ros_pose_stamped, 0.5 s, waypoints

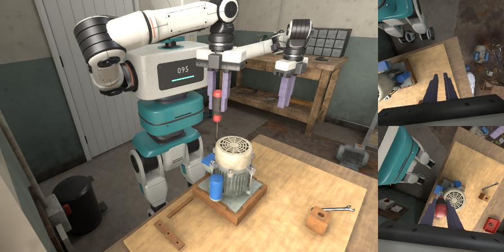R 366 -17 333, 0 0 -100, 91 42 0, 28. L 397 293 269, 0 0 -100, -1 100 0, 18. Base. Camera 806 -425 597, -72 49 -49, 57 82 -2
right_pose: {position: {x: 0.3658, y: -0.0173, z: 0.3333}, orientation: {x: -0.538, y: -0.843, z: 0.000, w: 0.000}}
right_gripper: {position: 0.0285}
left_pose: {position: {x: 0.3965, y: 0.2926, z: 0.2694}, orientation: {x: -0.006, y: 1.000, z: 0.000, w: 0.000}}
left_gripper: {position: 0.0176}
base: {forward: 0.0000, left: 0.0000, turn_left: 0.000}

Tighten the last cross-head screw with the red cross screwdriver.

right_pose: {position: {x: 0.3653, y: -0.0177, z: 0.3334}, orientation: {x: -0.046, y: -0.999, z: 0.000, w: 0.000}}
right_gripper: {position: 0.0003}
left_pose: {position: {x: 0.3958, y: 0.2926, z: 0.2693}, orientation: {x: 0.002, y: 1.000, z: -0.001, w: 0.000}}
left_gripper: {position: 0.0185}
base: {forward: 0.0000, left: -0.0001, turn_left: 0.000}
